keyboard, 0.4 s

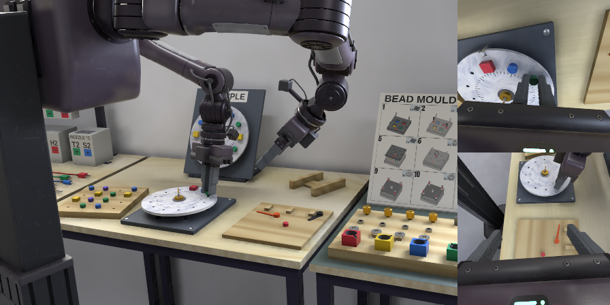R 71 382 1295, -64 72 28, 40 0 92, 110. L -89 511 1464, -15 97 -16, 73 0 -68, 14. Base. Camera 571, -2 27 96, 100 7 0

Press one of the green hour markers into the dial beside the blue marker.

L> a3 f2 s3 i8 l7 x14
